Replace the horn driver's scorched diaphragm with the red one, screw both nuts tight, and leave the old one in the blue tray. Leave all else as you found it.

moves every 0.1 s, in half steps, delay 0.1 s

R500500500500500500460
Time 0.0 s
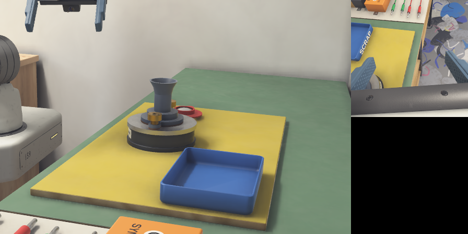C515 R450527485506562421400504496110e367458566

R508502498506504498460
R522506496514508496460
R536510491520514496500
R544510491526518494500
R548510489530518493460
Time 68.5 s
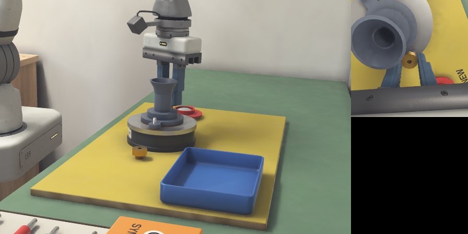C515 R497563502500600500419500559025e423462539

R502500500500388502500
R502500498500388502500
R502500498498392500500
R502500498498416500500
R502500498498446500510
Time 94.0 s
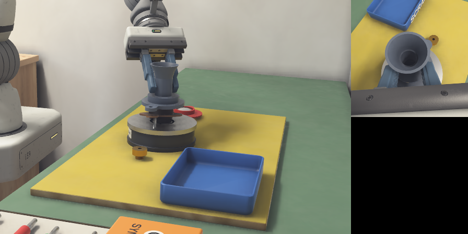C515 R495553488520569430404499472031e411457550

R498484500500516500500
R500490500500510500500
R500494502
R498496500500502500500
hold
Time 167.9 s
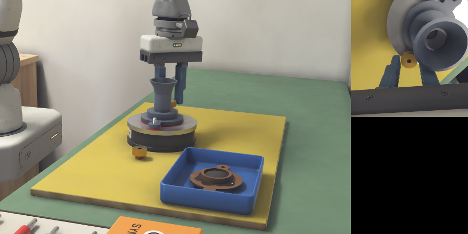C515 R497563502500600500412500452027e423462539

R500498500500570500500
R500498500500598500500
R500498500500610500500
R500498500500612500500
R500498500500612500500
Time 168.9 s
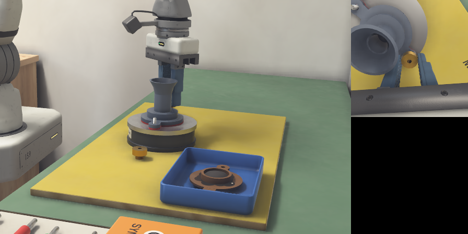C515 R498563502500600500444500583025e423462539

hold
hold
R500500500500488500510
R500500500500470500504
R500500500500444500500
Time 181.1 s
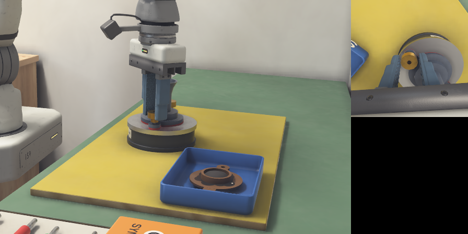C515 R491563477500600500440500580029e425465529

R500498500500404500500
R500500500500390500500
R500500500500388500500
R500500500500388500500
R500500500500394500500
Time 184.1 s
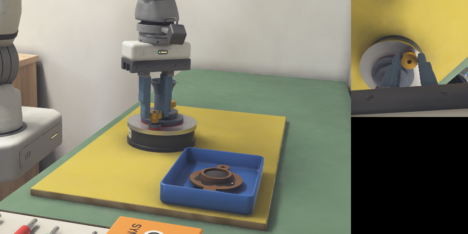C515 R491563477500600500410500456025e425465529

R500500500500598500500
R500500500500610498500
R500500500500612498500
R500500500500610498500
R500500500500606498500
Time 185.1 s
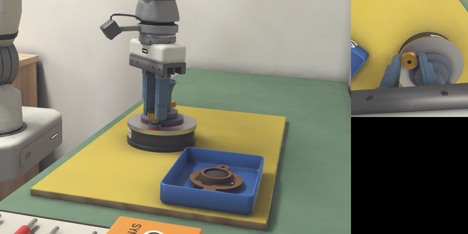C515 R491563477500600500441500580029e425465529

R502500500500402500500
R500500500500390500500
R500500500500388500500
R500500500498390500500
R500500500498394500500
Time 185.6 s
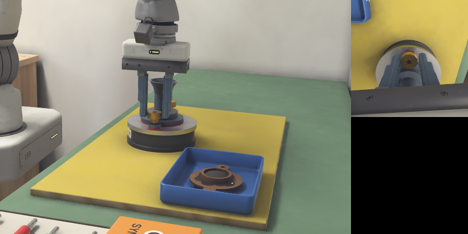C515 R491563477500600500400500502029e425465529

R500500500500416500500
R500500500500444500500
R500500500500470500500
hold
hold
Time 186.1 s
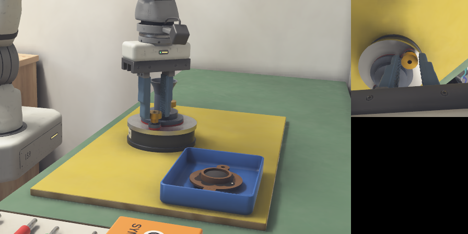C515 R491563477500600500415500448029e425465529

hold
R500498500500520500471
R500498500500542500500
R500500500500572500500
R500500500500596500500
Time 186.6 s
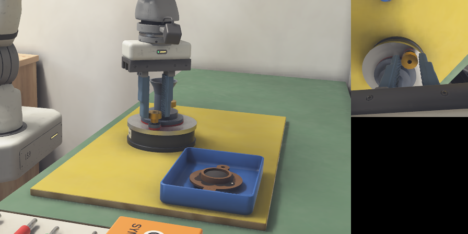C515 R491563477500600500406500467029e425465529

R500500500500608500500
R500500500500612498500
R500500500500612498500
R500500500502606500500
R500500500502584500500
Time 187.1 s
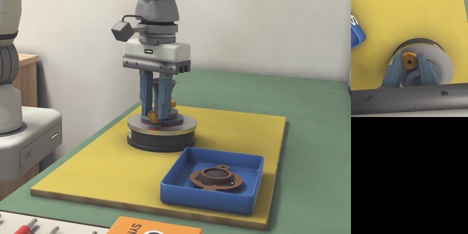C515 R491563477500600499421500562024e425464529

R500500500500554500505
R500500500500510500500
R500500500500470500500
R498498500500432500500
R498498500500404500500
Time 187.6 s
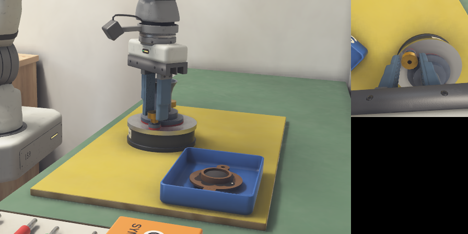C515 R492563477500600500432500573029e425465529

R500500500500390500500
R500500500500388500500
R500500500498388500500
R500498500498394500500
R500500500500416500500
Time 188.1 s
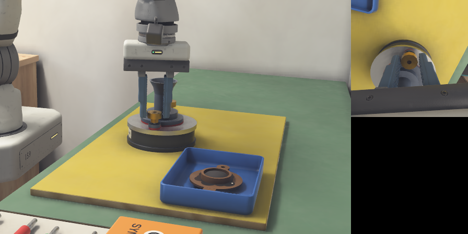C515 R491563477500600499402500482029e425465529

R500500500500446500471
R500500500500490500500
R500498500500530500500
R500500500500570500500
R500500500500596500500
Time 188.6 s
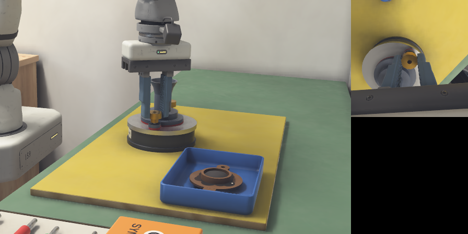C515 R491563477500600500406500467024e425465529

R500500500500608500500
R500500500500612498500
R500500500500612498500
R500500500502608498500
R500500500500584498500
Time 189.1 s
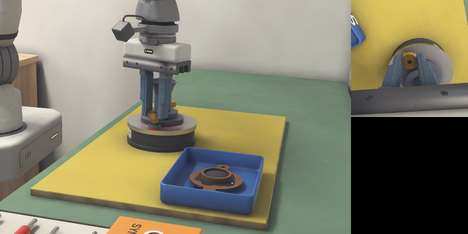C515 R491563477500600499421500561023e425465529

R500500500500554498510
R500500500500510500506
R500500500500470500500
R500500500500430500500
R500498500500404500500
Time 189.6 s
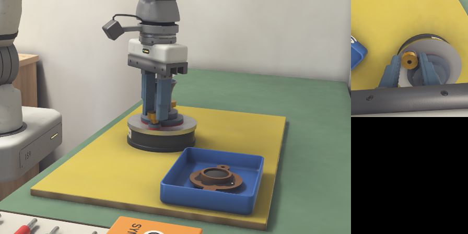C515 R491563477500600500432500573029e425465529

R500498500500392500500
R500500500500388500500
R500500500500388500500
R500500500500394500500
R500500500500416500500
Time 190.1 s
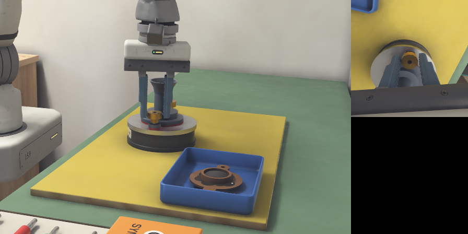C515 R492563477500600500402500482029e425465529

R498500500500446500471
R498500500500490500500
R500498500500530500500
R500498500500570500500
R500498500500596498500
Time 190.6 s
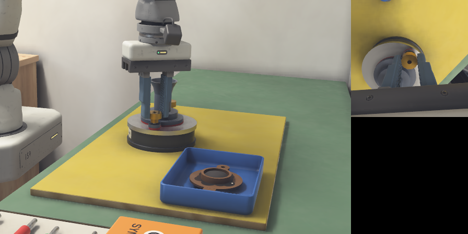C515 R491563477500600500406500467024e425465529

R500498500500608498500
R500498500500612500500
R500498500500612500500
R500498500500608498500
R500498500500584498500
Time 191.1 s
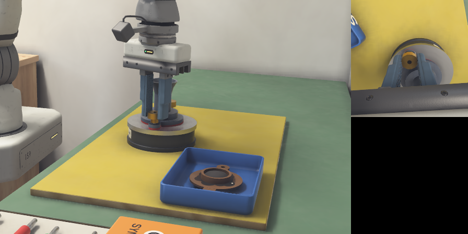C515 R491563477500600500421500561023e425465529

R500498500500554500510
R500498500500510500506
R500498500500470498500
R500498500500430500500
R498500500500404500500
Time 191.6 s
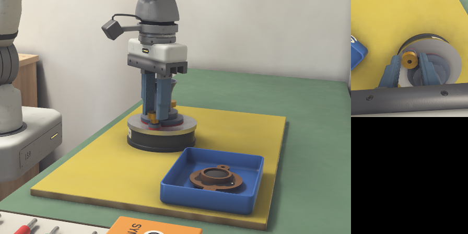C515 R491563477500600500432500573029e425465529

R500500500500392500500
R500500500498388500500
R500500500498388500500
R500500500500394500500
R498500500500416500500
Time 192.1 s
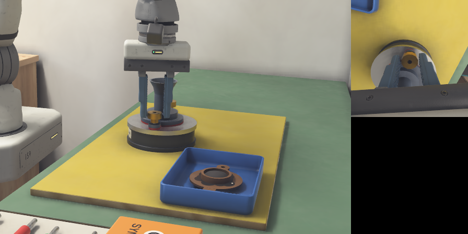C515 R491563477500600500402500482029e425465529

R500500500500442500500
R500500500500470500500
R500500500
hold
hold
R500498500500520500471
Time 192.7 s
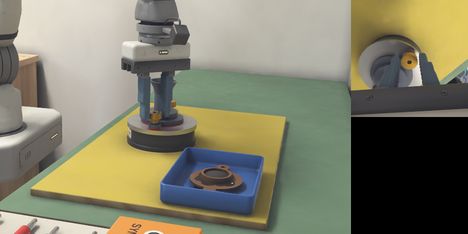C515 R491563477500600500415500448029e425465529

R500498500500542500500
R500500500500572500500
R500500500500596500500
R500500500500608500500
R500500500500612500500
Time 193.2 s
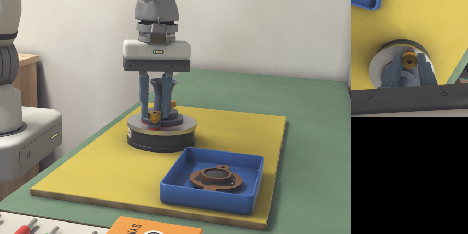C515 R491563477500600500400500495025e425465529

R500500500500612500500
R500500500500606498500
R500500500500584498500
R500500500500554500510
R500500500500512500505
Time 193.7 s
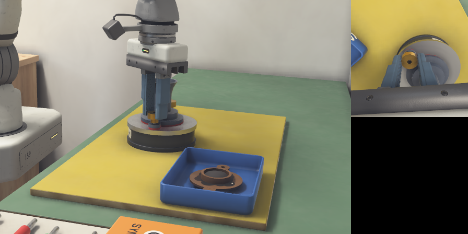C515 R491563477500600500437500578025e425465529

R500500500500470500500
R500500500500430500500
R500500500500402500500
R500500500500392500500
R500500500500390500500
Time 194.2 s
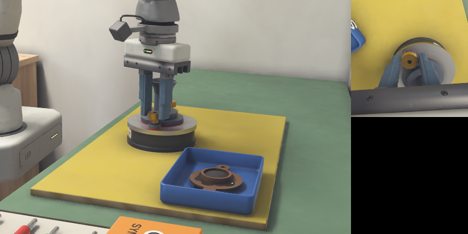C515 R491563477500600500414500551030e425465529

R500498500500388500500
R500498500500392500500
R500500500500416500500
R500500500498446500470
R500500500500490500500
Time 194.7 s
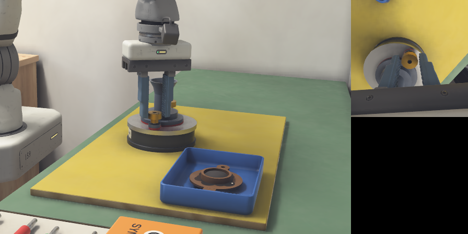C515 R492563477500600500409500460030e425465529

R498500500500530500500
R498500500500570500500
R500500500500598500500
R500500500500610500500
R500500500500612498500
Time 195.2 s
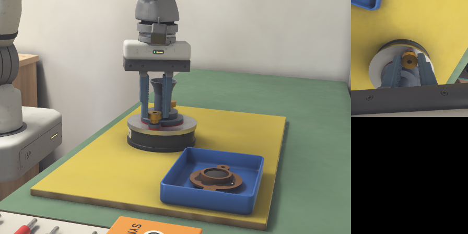C515 R491563477500600500400500495025e425465529

R500500500500612498500
R500500500500606498500
R500500500500584498500
R500500500500554498510
R500500500500510500504
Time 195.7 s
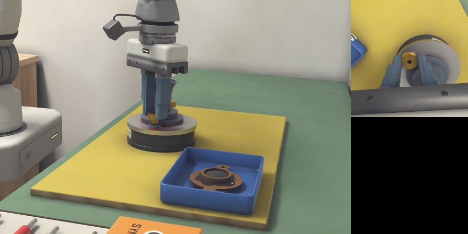C515 R491563477500600500438500578025e425465529

R500500500500470500500
R500500500500430500500
R500498500500404500500
R500498500500392500500
R500500500500388500500
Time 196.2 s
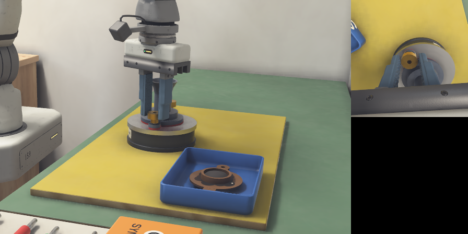C515 R491563477500600500414500551029e425465529

R500500500500388500500
R500500500500392500500
R500500500500416500500
R500500500500446500471
R500500500500490500500
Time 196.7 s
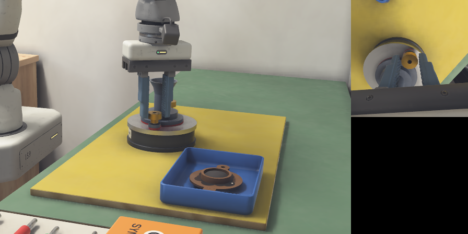C515 R491563477500600500409500459029e425465529

R500500500500530500500
R500500500500570498500
R500500500500598498500
R500498500500610500500
R500498500500612500500
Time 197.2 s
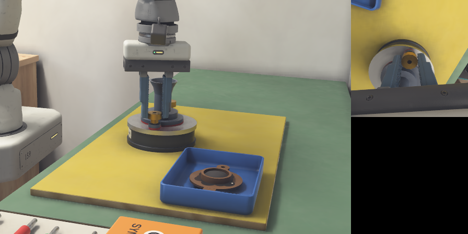C515 R491563477500600500400500495025e425465529

R500498500500612498500
R500498500500606498500
R500498500500584498500
R500498500500554498510
R500498500500510498504
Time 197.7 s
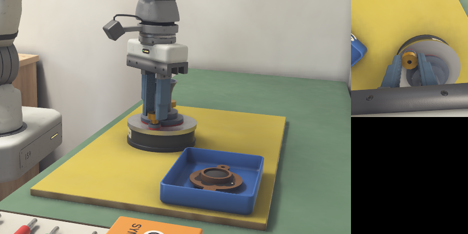C515 R491563477500600500437500578025e425465529

R500498500500470500500
R500498500500430500500
R500500500500404500500
R500500500500392500500
R500500500498388500500
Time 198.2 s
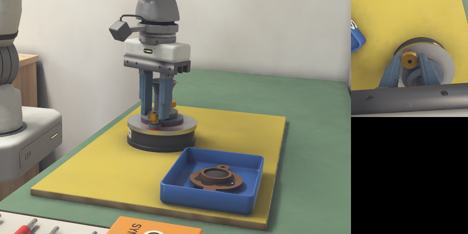C515 R491563477500600500414500551029e425465529

R500500500498388500500
R500500500500392500500
R500500500500416500500
R500500500500444500500
R498500502500472500500
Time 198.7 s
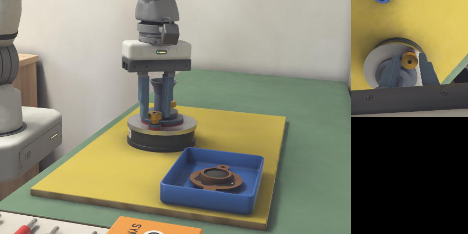C515 R492563477500600500409500459029e425465529

R498500500500490500500
hold
hold
R500500500500520500471
R500500500500542500500
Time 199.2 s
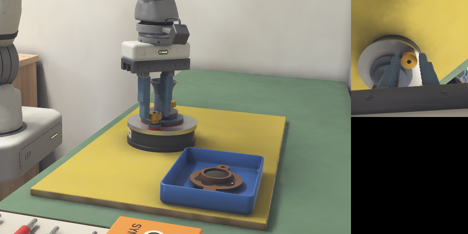C515 R491563477500600500415500448029e425465529

R500500500500572500500
R500500500500596500500
R500500500500608500500
R500498500500612498500
R500498500500612498500
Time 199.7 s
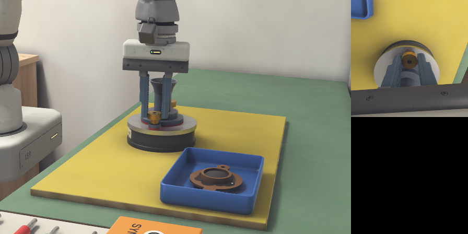C515 R491563477500600499401500515024e425465529

R500498500500608498500
R500498500500584498500
R500498500500554498510
R500498500500510498505
R500498500500470500500
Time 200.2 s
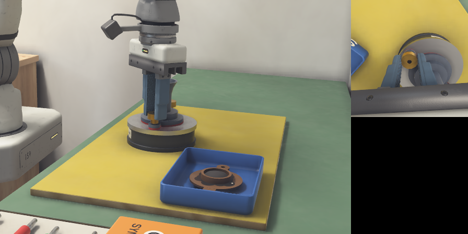C515 R491563477500600500444500583024e425465529

R500500500500430500500
R500500500500404500500
R498500500500392500500
R498500500500388500500
R500500500500388500500
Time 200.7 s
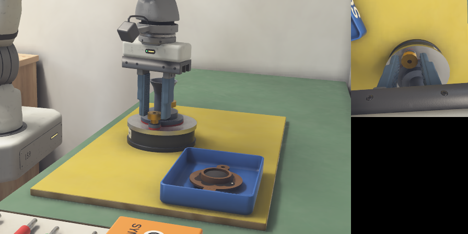C515 R491563477500600500405500532029e425465529

R500500500500394500500
R500500500500416500500
R500500500498446500471
R500500500500490500500
R500498500500530500500
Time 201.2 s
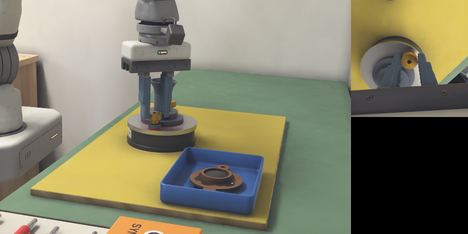C515 R491563477500600500412500452025e425465529

R500498500500570500500
R500498500500596500500
R500498500500608500500
R500498500500612498500
R500498500500612498500
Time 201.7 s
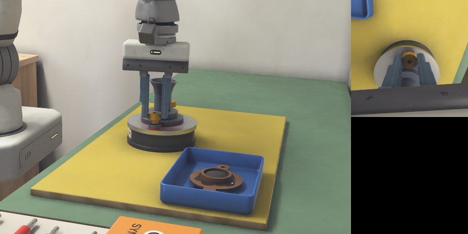C515 R491563477500600500401500515023e425465529

R500498500500608498500
R500498500500584498500
R500498500500554498510
R500498500500510500506
R500498500500470500500
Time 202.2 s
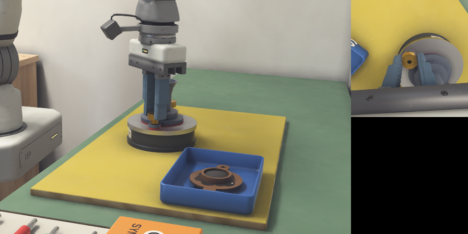C515 R491563477500600500444500583023e425465529

R500498500500430500500
R500500500500404500500
R500500500500392500500
R500500500500388500500
R498500500500388500500
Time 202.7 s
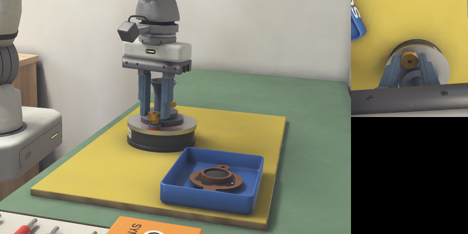C515 R492563477500600500405500533029e425465529

R500500500500392500500
R500500500500416500500
R500500500500446500471
R500500500500490500500
R500500500500530500500
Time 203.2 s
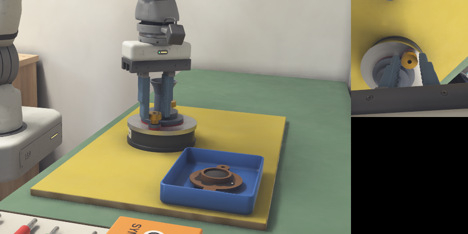C515 R491563477500600500412500452029e425465529

R500500500500570500500
R500500500500596500500
R500498500500608500500
R500498500500612500500
R500498500500612498500
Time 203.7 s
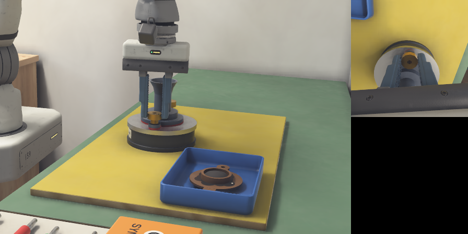C515 R491563477500600500401500515025e425465529

R500498500500608498500
R500498500500584500500
R500498500500554500510
R500498500500510500504
R500498500500470500500
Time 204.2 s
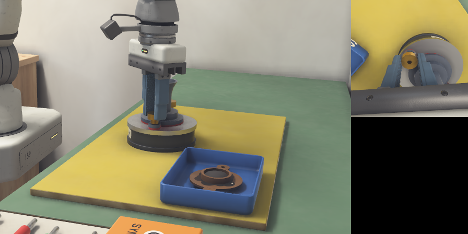C515 R491563477500600500444500583027e425465529

R500500500500430500500
R500500500500404500500
R500500500500392500500
R500500500500388500500
R500500500500388500500
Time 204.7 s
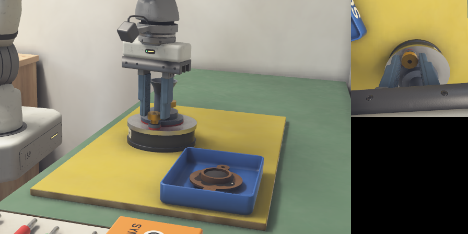C515 R491563477500600500405500533029e425465529

R500500500498392500500
R500500500498416500500
R500500502500444500500
R500500500500472500500
R498500500500490500500
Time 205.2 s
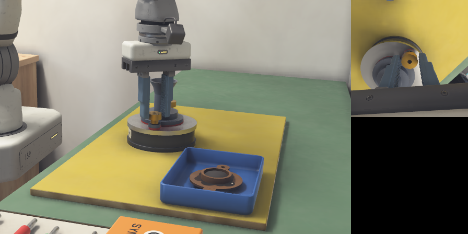C515 R492563477500600500412500452029e425465529

hold
hold
R500500500500520500471
R500498500500542500500
R500498500500572500500
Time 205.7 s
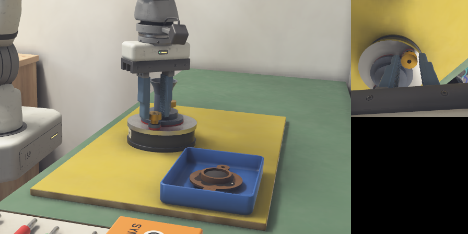C515 R491563477500600500412500452029e425464529

R500498500500596500500
R500500500500608500500
R500500500500612500500
R500498500502612498500
R500498500500608498500
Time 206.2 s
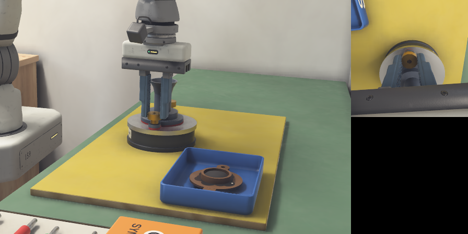C515 R491563477500600499406500535023e425465529

R500498500500584498500
R500498500500554500510
R500498500500510500506
R500498500500470500500
R500498500500430500500
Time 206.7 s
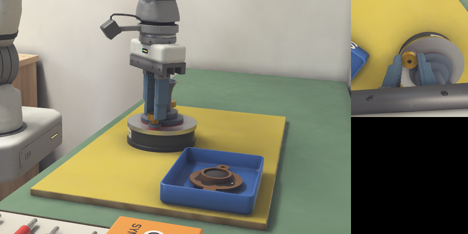C515 R491563477500600500443500582023e425465529

R500498500500404500500
R500498500500392500500
R500500500500388500500
R498500500500388500500
R498500500500392500500
